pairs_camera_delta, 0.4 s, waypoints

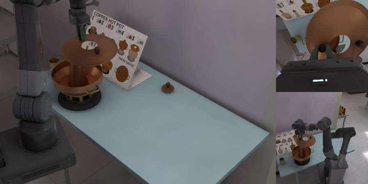R -261 -258 1831, 1 78 62, 61 49 -62, 24. Base. Camera 1262, 0 -79 -61

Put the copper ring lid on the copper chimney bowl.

position x=-76 y=-4 z=+32 rotation rx=-1.8 ry=+0.1 rz=-0.3 grip=-23 | base forward=+0 left=+0 turn_left=+0.0
